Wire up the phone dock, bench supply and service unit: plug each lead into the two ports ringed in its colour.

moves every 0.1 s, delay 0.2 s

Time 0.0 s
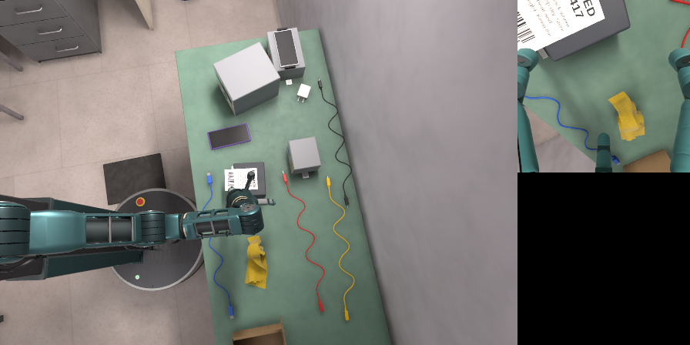C579 R498783276514599499564490424148t500416653i573542653m427542653e436725258

hold
R501499507498501499500t500506500i495497500m505497500
R503498517496503497500t500512500i490494500m510494500
R505497530493506496500i490494500m510494500
R507497542490509496500t500509500i491495500m509495500
R509497551489511495500t500506500i491495500m509495500
R509498555489511495500t500505500i491495500m509495500
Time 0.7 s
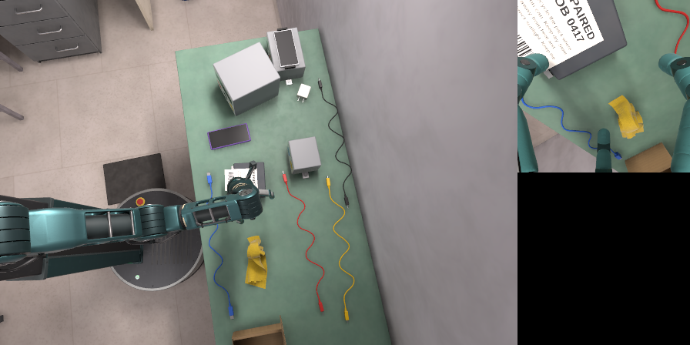C579 R500782285517598490558482421128t500427653i563536653m437536653e436725262

R508499556491511493500t500505500i491495500m509495500
R507501555493510489500t500507500i491495500m509495500
R505504552496509486500t500508500i491495500m510495500
R504506548499509484500t500508500i490494500m510494500
R502509542501508483500t500508500i490494500m510494500
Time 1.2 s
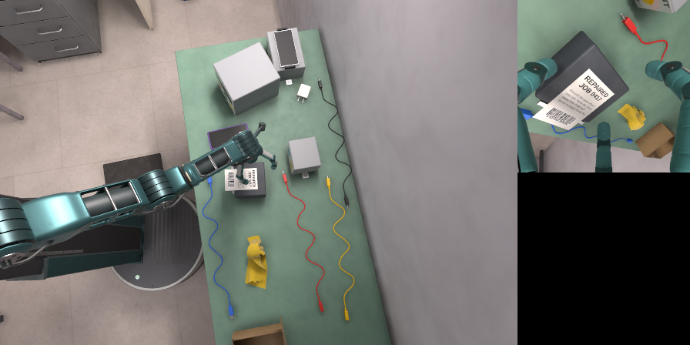C579 R506782313526591468537460416103t500437653i550529653m450529653e441716281

R501513535503508483500t500508500i490494500m510494500
R500518527506507483500t500508500i490494500m510494500
R500522519507505483500t500508500i495497500m505497500
R500525510508503483500t500511500i496498500m504498500
R500525503508500484500t500512500
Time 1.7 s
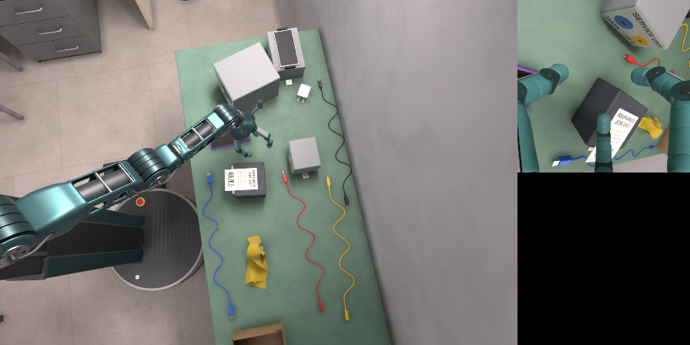C579 R507788333547581466511456411072t500449653i536521653m464521653e436712294

R500522497506498487500t500511498i483490495m517490495
R500517495504497491500t500502500i499499500m501500500
R500510496503498495500t500501500m498501500
hold
R500501499500500499500
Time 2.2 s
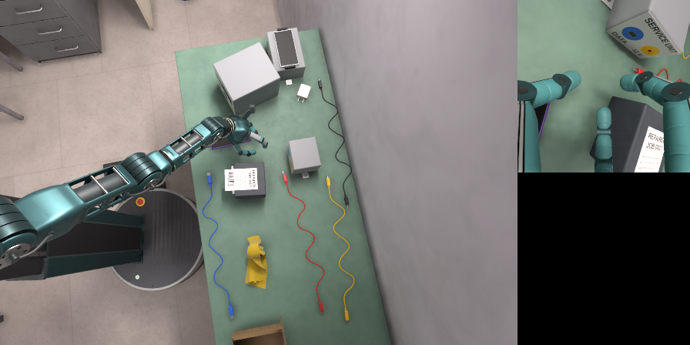C579 R508799334565571474503464407050t500462652i527516651m473516651e430717293

hold
R500500500
hold
hold
R500499499e497506497
Re495511495
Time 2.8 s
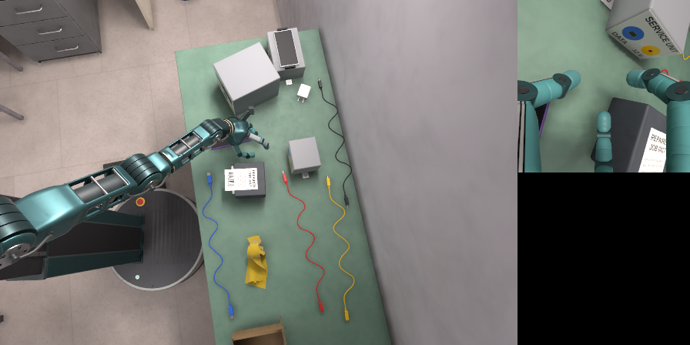C579 R508799334566571475502465407059t500462653i533519653m467519652e430718292

Re495514494
Re495515494
R500500500e494518494
Re494520494
Re494521494
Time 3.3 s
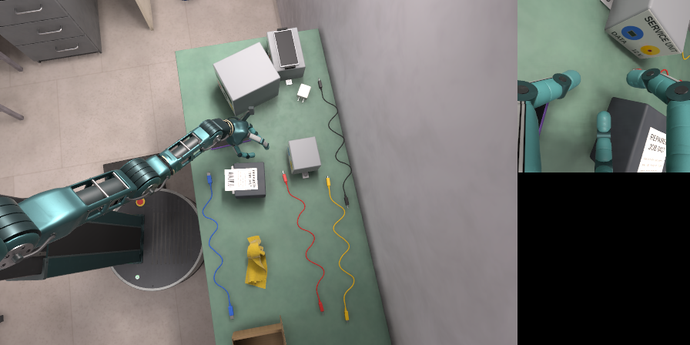C579 R508799333566571475502465407059t500462653i533519653m467519652e427723290

R500499500e494522494
Re495523495
Re496524495
Re497524496
Re497524497
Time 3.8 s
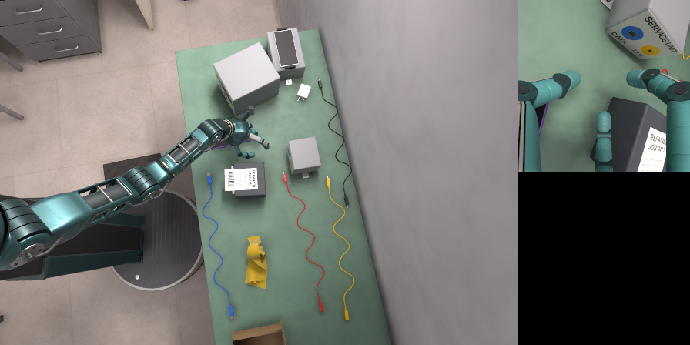C579 R508799334566571475502465406059t500462653i533519653m467519652e424735287

Re498523498
Re499522499
Re499521499
Re500520500
Re501520500
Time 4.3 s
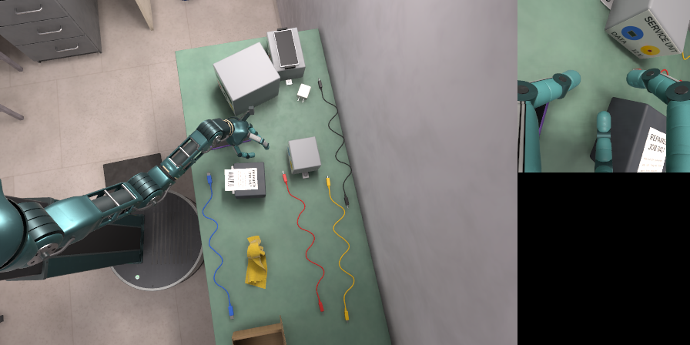C579 R508799334566571475502465407059t500462653i533519653m467519652e423748286

Re501520501
Re501520501
Re502519502
Re502518502
Re502518502
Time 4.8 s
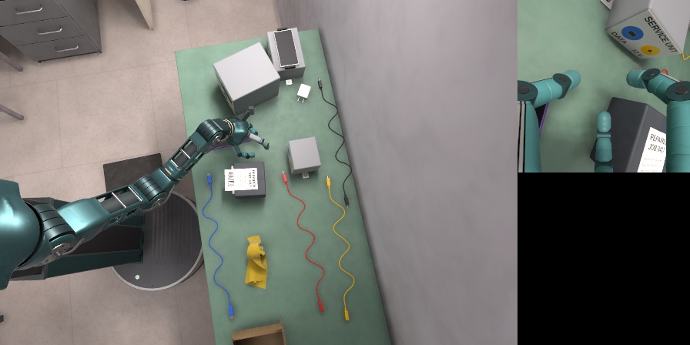C579 R508799334566571475502465406059t500462653i533519653m467519652e423759286

R500501500e502516502
Re502512502
Re502509502
hold
Re501505501
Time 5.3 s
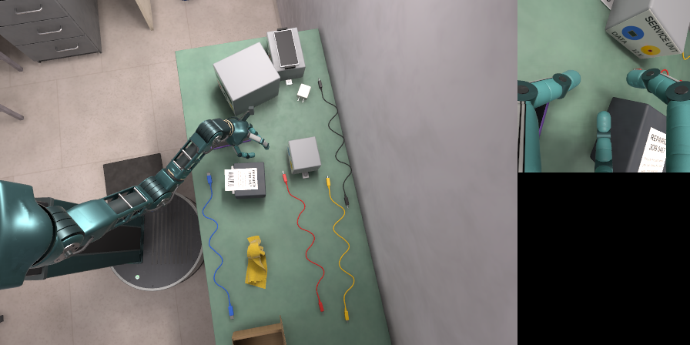C579 R508799334566571475502465407059t500462653i533519653m467519652e424767287

hold
hold
hold
hold
R500505495
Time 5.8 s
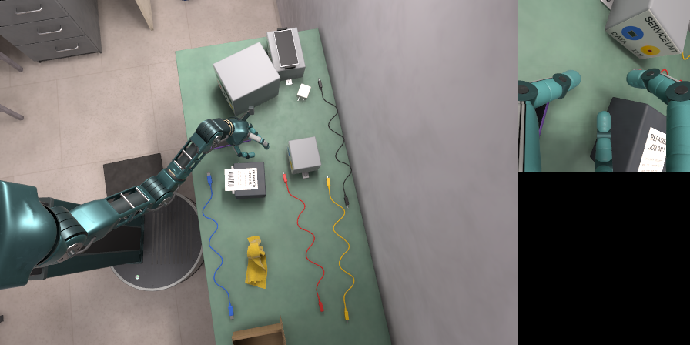C579 R508799334566571475502465407059t500462653i533519653m467519652e424770287

R501510490
R501510487
R500508487
R500505488
R500502489
